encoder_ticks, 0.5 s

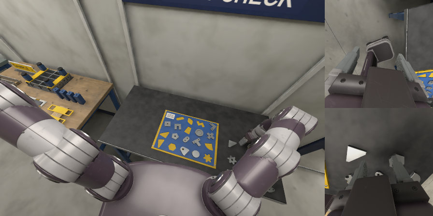R joints 42 64 13 75 2 28 -60, 409 -498 57, 1 1 -100, 29 -96 -1, 62. L joints 68 14 32 116 0 17 -11, 169 460 195, 0 0 -100, 84 -54 0, 94. Torso joints 857. Base. Camera 15 9 875, 59 8 -80, 13 -99 0
2526,2778,2193,2897,2066,2371,1365,62,2825,2212,2418,3368,2045,2240,1924,94,857,0,0,2048

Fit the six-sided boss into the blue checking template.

2592,2858,2146,2780,2051,2447,1297,62,2825,2212,2418,3369,2043,2239,1927,94,858,0,0,2048
